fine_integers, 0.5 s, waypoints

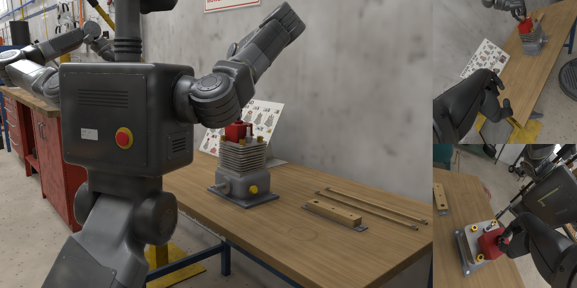R 413 -119 1030, 0 -1 -100, -97 -22 1, 4, tips 15 34 124, 16 61 125, 7 45 63, -10 42 56, -22 41 51. L 413 362 1113, 0 0 -100, -50 87 1, 12, tips 17 -28 106, 17 -67 108, 6 -43 74, -10 -40 66, -21 -39 59. Base. Camera -688 -572 1233, 87 42 -24, 44 -90 -1
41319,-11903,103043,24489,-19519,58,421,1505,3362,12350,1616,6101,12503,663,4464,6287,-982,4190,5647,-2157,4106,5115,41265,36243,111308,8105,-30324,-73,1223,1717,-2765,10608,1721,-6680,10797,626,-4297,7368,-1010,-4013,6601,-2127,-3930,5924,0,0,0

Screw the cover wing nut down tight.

41314,-11924,103052,22603,-21765,-15,0,1707,3780,12249,1654,5597,12400,663,4464,6387,-1067,4289,5710,-2152,4194,5126,41249,36261,111304,8110,-30331,-82,1231,1712,-2761,10608,1746,-6608,10788,626,-4336,7337,-1016,-4060,6531,-2132,-3973,5894,3,-2,-2
